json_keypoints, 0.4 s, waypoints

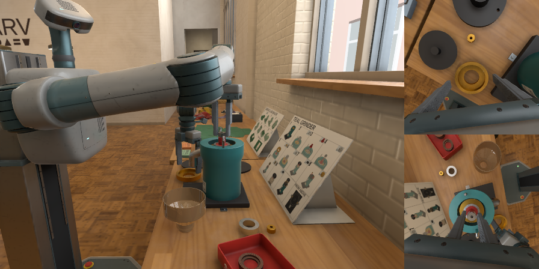R 571 8 249, 0 0 -100, -92 40 0, 34. L 438 185 55, 0 0 -100, 65 -76 0, 126. Base. Camera 508 -823 449, -1 97 -24, 100 0 -2
{"right": {"points": [570.9, 8.6, 368.7, 595.7, -2.6, 248.8, 546.5, 18.6, 248.6]}, "left": {"points": [437.9, 184.8, 174.8, 485.3, 129.7, 54.7, 389.9, 240.1, 55.0]}, "base": [0.0, 0.0, 0.000]}

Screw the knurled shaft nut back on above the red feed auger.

{"right": {"points": [571.2, 8.2, 368.1, 576.2, -10.1, 248.2, 567.1, 25.3, 248.0]}, "base": [0.0, -0.1, 0.000]}
